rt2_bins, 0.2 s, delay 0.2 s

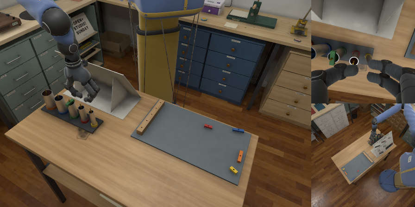R 530 -564 174, 3 3 -100, 57 82 4, 18, tips 0 -21 158, 15 19 160, -15 19 160. Base. Camera 1317 -474 853, -68 22 -70, 28 96 3

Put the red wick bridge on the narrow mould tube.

0 149 158 125 127 127 150 224 128 128 128 128 128 128 128 128 128 128 128 128
